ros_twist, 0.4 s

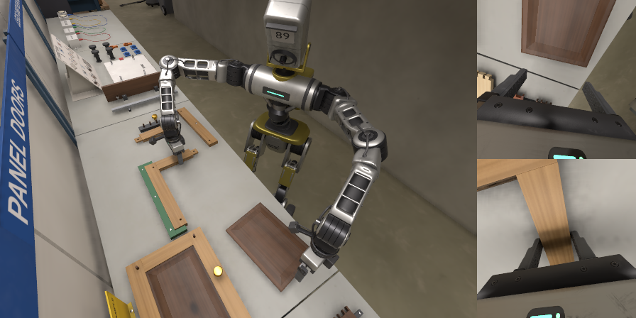R 396 -337 15, 0 0 -100, -46 -89 0, 57. L 590 353 106, 0 0 -100, -95 32 0, 110. Base. Camera 915 279 825, -59 -33 -73, -50 87 1

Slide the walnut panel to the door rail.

right_twist: {linear: {x: -0.018, y: -0.035, z: 0.120}, angular: {x: 0.00, y: 0.00, z: 0.01}}
right_gripper: {position: 0.057}
left_twist: {linear: {x: 0.002, y: 0.005, z: -0.083}, angular: {x: 0.00, y: 0.00, z: 0.00}}
left_gripper: {position: 0.110}
cmd_vel: {linear: {x: 0.000, y: 0.000}, angular: {z: 0.000}}
